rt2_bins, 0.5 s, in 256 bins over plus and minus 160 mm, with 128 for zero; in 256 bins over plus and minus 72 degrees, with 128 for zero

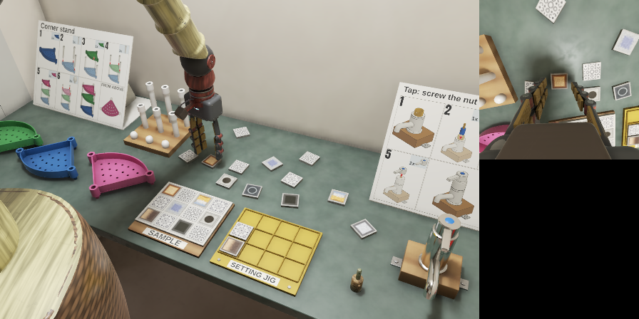R 619 -249 52, 0 0 -100, -54 -84 0, 55. Camera -285 -439 773, 76 9 -64, 7 -100 -6

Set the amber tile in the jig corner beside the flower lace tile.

0 129 127 107 128 128 127 181
